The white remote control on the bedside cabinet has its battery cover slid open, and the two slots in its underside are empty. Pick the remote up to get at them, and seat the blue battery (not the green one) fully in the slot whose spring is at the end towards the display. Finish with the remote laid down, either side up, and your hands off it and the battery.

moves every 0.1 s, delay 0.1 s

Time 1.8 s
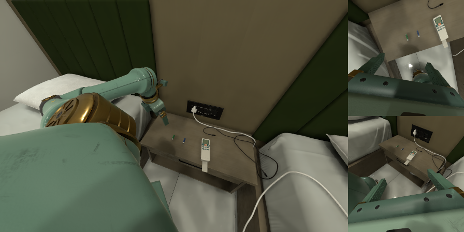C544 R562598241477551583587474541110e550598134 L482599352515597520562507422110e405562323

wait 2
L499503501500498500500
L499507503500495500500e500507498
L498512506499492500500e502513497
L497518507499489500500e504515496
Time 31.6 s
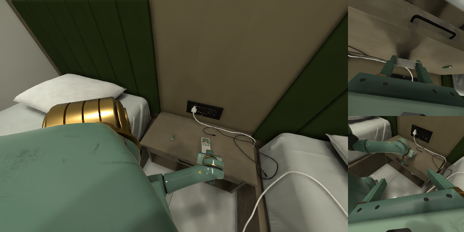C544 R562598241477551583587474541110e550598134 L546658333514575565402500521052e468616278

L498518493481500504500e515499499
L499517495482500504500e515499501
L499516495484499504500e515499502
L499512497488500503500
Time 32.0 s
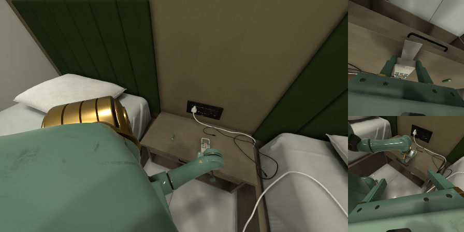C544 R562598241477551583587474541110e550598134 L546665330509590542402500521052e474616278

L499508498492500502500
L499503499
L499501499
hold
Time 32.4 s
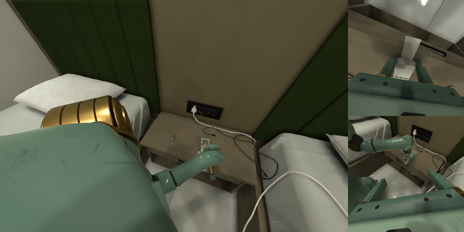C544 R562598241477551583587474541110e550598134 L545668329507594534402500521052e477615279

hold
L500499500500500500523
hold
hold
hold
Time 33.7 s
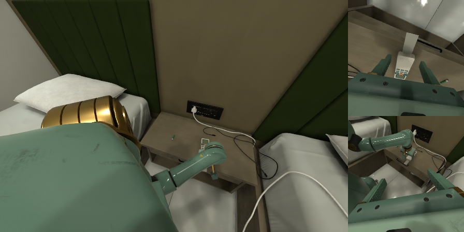C544 R563598241477551583587474541110e550598134 L545660328507594534402500521075e476615278

L499488495e494501512
L497474488e500500492
L496466483e505499478
L495465482e507498478
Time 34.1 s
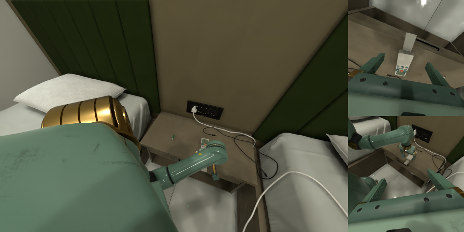C544 R562598241477551583587474541110e550598134 L544653324508594534402500521110e474616282

L496471484e506499483
L497481489
L498490494
L499496498
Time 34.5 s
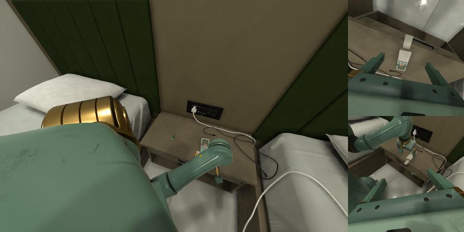C544 R562598241477551583587474541110e550598134 L543642319508594534402500521110e476615275

hold
hold
hold
hold
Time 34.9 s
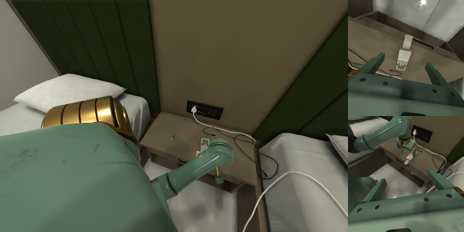C544 R562598241477551583587474541110e550598134 L543642318507594534402500521110e476615274

hold
hold
hold
hold
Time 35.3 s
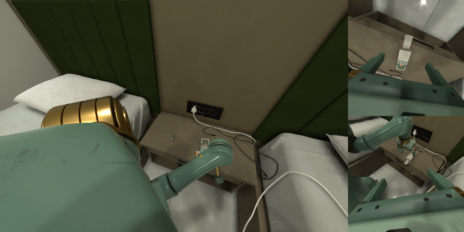C544 R562598241477551583587474541110e550598134 L543642318507594534402500521110e476615274

done
